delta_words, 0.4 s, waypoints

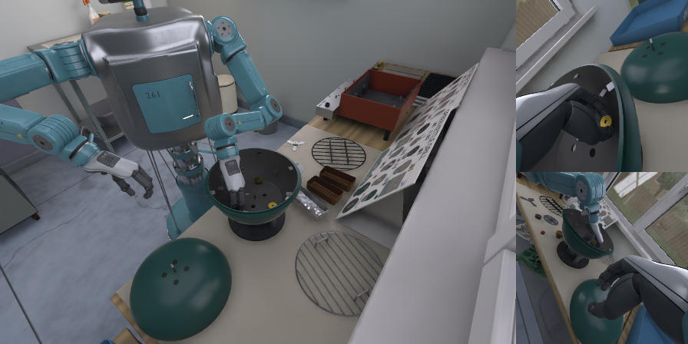R -339 489 461, 10 99 -2, 98 -10 -20, 33, tips 15 23 124, 23 71 125, 7 71 125. L -104 591 506, -7 100 -2, -45 -1 89, 18, tips 15 -30 124, 24 -63 125, 6 -63 124. Base. Camera 1492, -4 68 73, 100 5 0

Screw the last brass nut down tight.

R close 1t500500500i500500500m500500500 L left 1 down 1 tipnear 1 cw 19 tipright 1 close 16t502477491i498513496m499510496 B500500500
